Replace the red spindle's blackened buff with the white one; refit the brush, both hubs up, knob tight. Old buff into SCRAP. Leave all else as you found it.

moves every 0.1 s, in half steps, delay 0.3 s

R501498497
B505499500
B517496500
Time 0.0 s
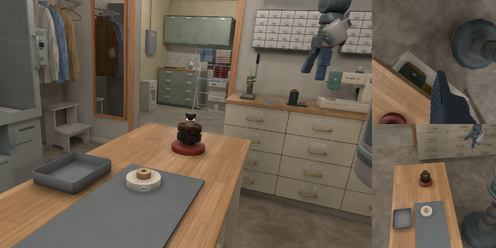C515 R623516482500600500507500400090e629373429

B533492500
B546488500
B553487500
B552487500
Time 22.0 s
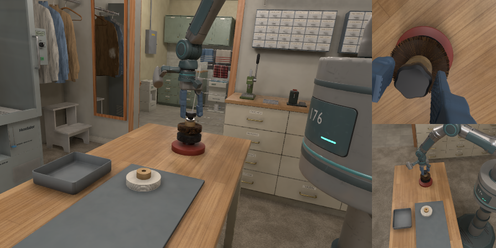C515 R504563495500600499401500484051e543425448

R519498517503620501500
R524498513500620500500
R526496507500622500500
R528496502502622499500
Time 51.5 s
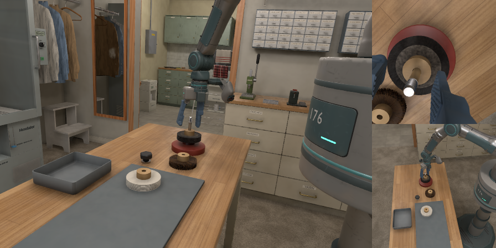C515 R516574498500600500597500522060e547430453

R495506498
hold
hold
R501498497500500500470
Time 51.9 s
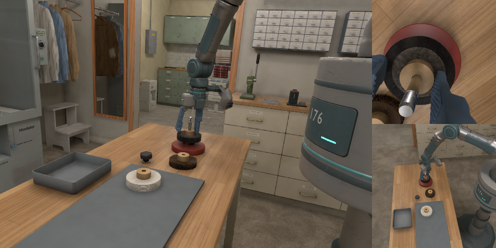C515 R515579497500600500597500524060e546436454

hold
hold
hold
hold
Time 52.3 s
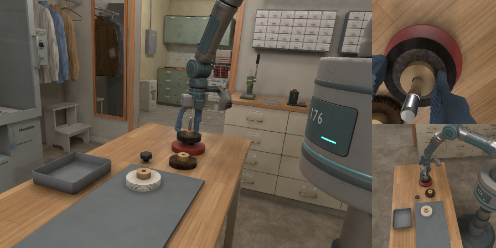C515 R515580498500600500597500524060e546436454

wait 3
R503480496
R503460496
R501438497
R501428497
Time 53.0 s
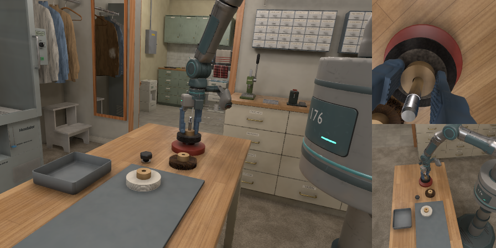C515 R515580498500600500597500524040e546436453

R501422497
R501420497
R501420497
R501424497
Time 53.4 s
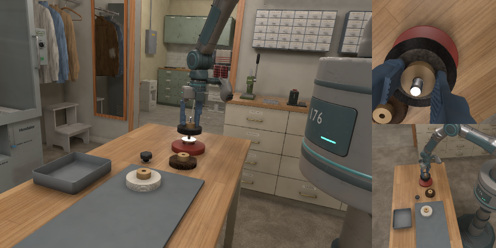C515 R515570498500600500597500524040e547427452

R493436490500498500500
R481450478500496500500
R455468462500490500500
R434486443500484500500
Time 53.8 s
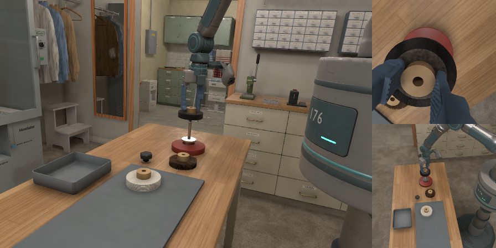C515 R515554498500600500597500524040e549415448

R420500432500480500500
R419508428499480503500
R419512428499480503500
R419516430499480503500
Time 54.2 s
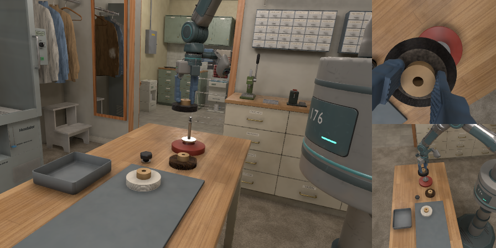C515 R506548491500600500595499531040e545410443

R419520430500480500500
R418522431500480500500
R417522429501480502500
R419524428499482503500
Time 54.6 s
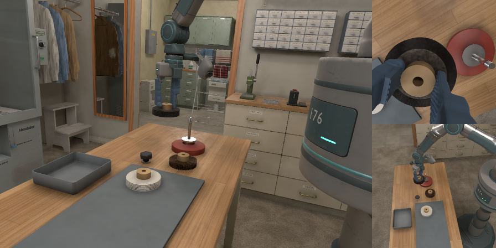C515 R489551477500600500590500544040e535414434

R421526429499482503500
R419526430499482503500
R419528430501482502500
R419530430501484502500
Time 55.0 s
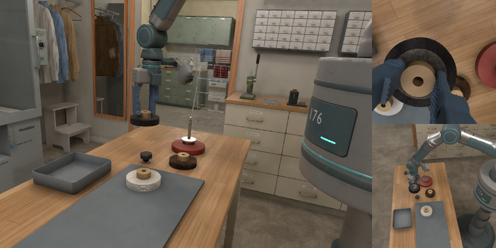C515 R471556463500600500583499556040e525421426

R421530429500484500500
R422532431498484501500
R422534431499484503500
R423536433499486503500
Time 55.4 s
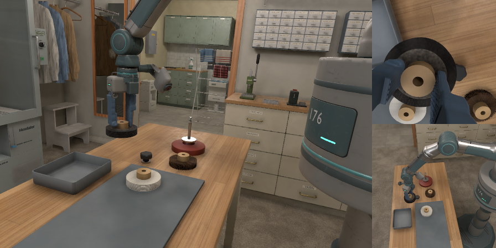C515 R454563449500600501575499566040e516432417

R427536436501486502500
R434538443501488502500
R452534457500492504500
R473526473499496503500
